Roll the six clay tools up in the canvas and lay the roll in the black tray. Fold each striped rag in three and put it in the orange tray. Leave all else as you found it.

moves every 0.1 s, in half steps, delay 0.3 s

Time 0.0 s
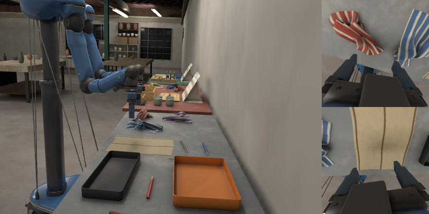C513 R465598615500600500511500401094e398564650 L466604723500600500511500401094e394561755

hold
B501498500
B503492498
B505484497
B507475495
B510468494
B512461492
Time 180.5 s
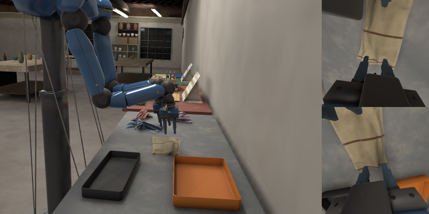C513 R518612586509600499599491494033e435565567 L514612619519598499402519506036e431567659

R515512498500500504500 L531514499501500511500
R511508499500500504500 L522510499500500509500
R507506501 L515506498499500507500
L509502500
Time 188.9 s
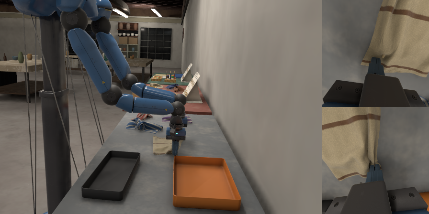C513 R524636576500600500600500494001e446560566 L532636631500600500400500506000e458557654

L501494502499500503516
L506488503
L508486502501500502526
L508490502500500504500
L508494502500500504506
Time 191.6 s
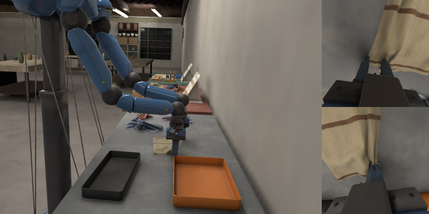C513 R524636576500600500600500494001e446560566 L534636632497600500400497506027e462554654

L491504500
hold
L494504501500500500494
L489504501500500500494
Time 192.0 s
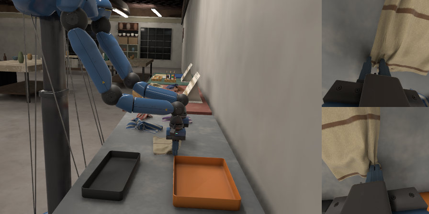C513 R524636576500600500600500494001e446560566 L533636632497600500400497506018e461555654

L489504501
L491504500501500502495
hold
hold
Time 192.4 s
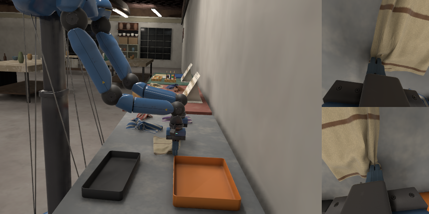C513 R524636576500600500600500494001e446560566 L531636632497600500400497506003e459556654

L498504501
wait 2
R497492499 L496492500499500498500
R493480499501500497500 L491478500500500496500
R491464500 L488460500499500494500
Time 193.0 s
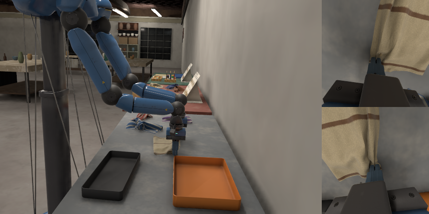C513 R524636576500600500600500494001e446560566 L531636632497600500400497506002e459556654

R487454501500500496500 L482448501499500494500
R481452499500500496500 L475446500501500493500
R475454500499500494500 L467448498501500493500
R470460500499500494500 L461452499501500493500
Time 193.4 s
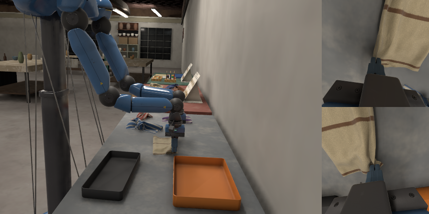C513 R523630576502600500600498494001e443562565 L529629632501600499400501506002e454559656

R467464498500500496500 L457456501501500493500
R465466499499500494500 L454458500499500494500
R465468499501500493500 L452460499499500494500
R463470500501500493500 L451462498499500494500
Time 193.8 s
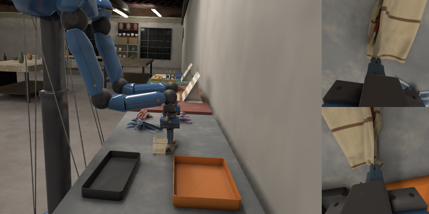C513 R517621576507600500600493494001e435565564 L521618632507600500400507506002e443564658

R461470499499500494500 L449464499499500494500
R456474499500500496500 L447470499500500496500
R454478500500500496500 L443476500502500495500
R452482499499500494500 L440482499502500495500
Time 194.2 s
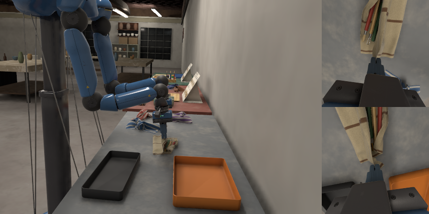C513 R509613575512599499599488494001e425568563 L510609631512599499401512506002e432567661

R451486498499500494500 L440488499500500496500
R452490499500500496500 L441492501498500496500
R454492500500500496500 L445494500500500496500
R461494499 L453496498500500496500
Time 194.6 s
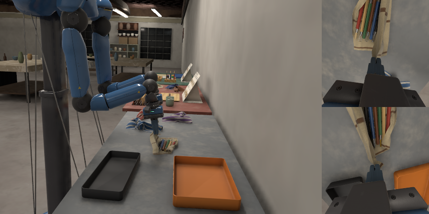C513 R498609575517599499598483495001e413569562 L498604631516599499402516506002e420569665

R467494498501500497500 L461496499498500496500
R475496500 L470496500
R484498500499500498500 L481498499
R493498499 L491500500502500499500
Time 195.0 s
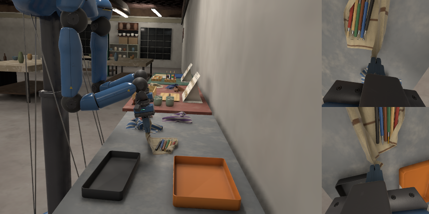C513 R489607575520598499598480495001e402569559 L486603631520598499402520506002e410569670

hold
R500500500 L500500500
hold
hold
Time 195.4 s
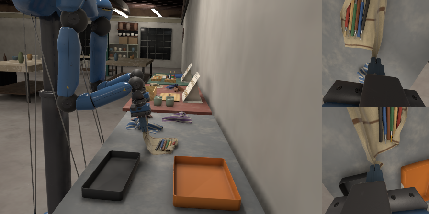C513 R485606575521598499598479495001e398569558 L482602631521598499402521506002e406569673

hold
R498500501
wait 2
R500498500
hold
